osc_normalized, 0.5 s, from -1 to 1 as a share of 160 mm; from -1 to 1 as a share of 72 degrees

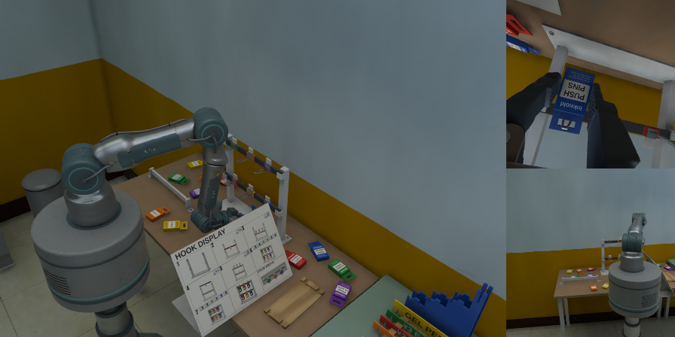R 506 -320 108, 83 -30 -46, 34 94 1, 48. Base. Camera -670 -999 1240, 73 41 -55, 50 -87 1

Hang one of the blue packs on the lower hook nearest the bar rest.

[0.174, -0.065, -0.017, 0.000, 0.000, 0.000, 0.03, 0.000, 0.000, 0.000]
